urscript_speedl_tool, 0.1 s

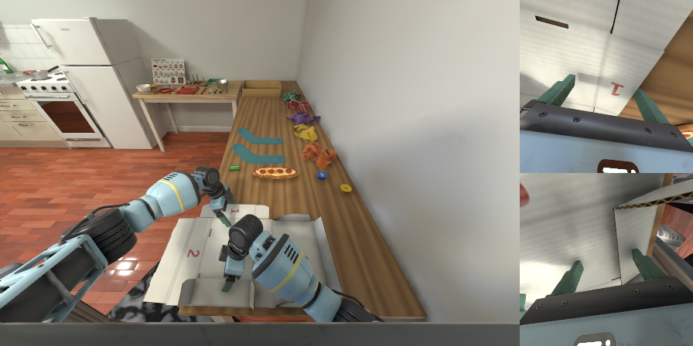R -104 614 214, -33 93 -15, 1 -15 -99, 89. L -125 611 445, 31 95 -3, 4 2 100, 107. Base. Head 0 41. Camera 638, 0 66 75, 100 0 0

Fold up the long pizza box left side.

speedl(in_tool([0.000, 0.000, 0.000, 0.00, 0.00, 0.00]), a=5) # right
rq_move(47) # right
speedl(in_tool([-0.027, -0.049, -0.077, -0.02, -0.03, -0.01]), a=5) # left
rq_move(24) # left
set_base([0.000, 0.000, 0.00])
set_head([0.00, 0.00])
